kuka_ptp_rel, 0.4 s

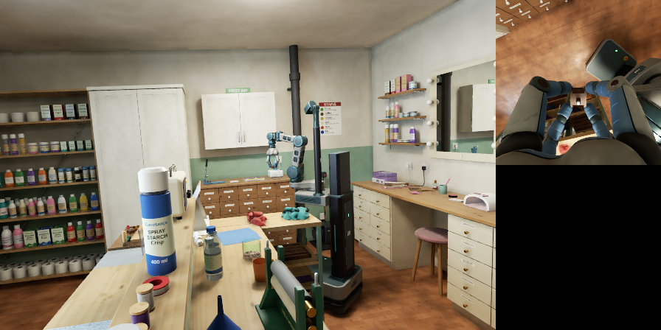R joints -41 38 -21 108 -2 93 -163, 407 126 288, 0 0 -100, -98 19 0, 40, tips 0 -30 157, 30 0 157, 0 30 157, -30 0 157. Torso joints 588. Base. Camera -1168 2117 564, 68 -72 -10, -73 -68 -6

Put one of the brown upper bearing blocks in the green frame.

PTP_REL {A1 -0.01, A2 -0.01, A3 -0.01, A4 -0.03, A5 -0.03, A6 0.03, A7 0.05}
GRIP(25.4)
SET_base({forward -27.4, left 0.4, turn_left -1.74})
